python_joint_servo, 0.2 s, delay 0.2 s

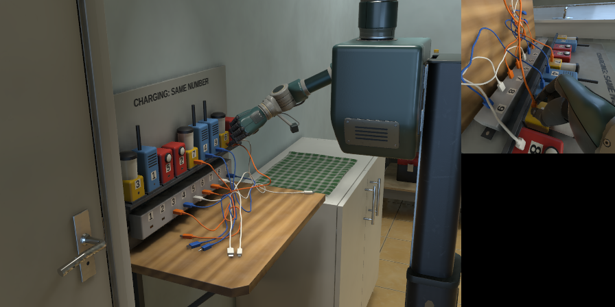R joints 88 80 -115 90 163 -31 -153, 563 -365 183, 77 0 -64, 0 100 0, 0, tips 15 39 124, 17 59 126, 7 45 63, -10 43 56, -22 41 51. Torso joints 822. Base. Camera -146 1043 625, 43 -85 -29, -89 -44 -3
arm.servo_j([1.541, 1.390, -1.999, 1.562, 2.842, -0.536, -2.676])
arm.gripper.move(0.000)
arm.move_thumb(0.015, 0.039, 0.124)
arm.move_index(0.017, 0.059, 0.126)
arm.move_middle(0.007, 0.045, 0.063)
arm.move_ring(-0.010, 0.043, 0.056)
arm.move_little(-0.022, 0.041, 0.051)
torso.move(0.822)
base.move(0.000, 0.000, 0.000)

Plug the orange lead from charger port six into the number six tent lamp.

arm.servo_j([1.416, 1.363, -1.853, 1.515, 2.804, -0.547, -2.647])
arm.move_thumb(0.021, 0.075, 0.104)
arm.move_index(0.023, 0.022, 0.104)
arm.move_little(-0.021, 0.041, 0.051)
torso.move(0.823)
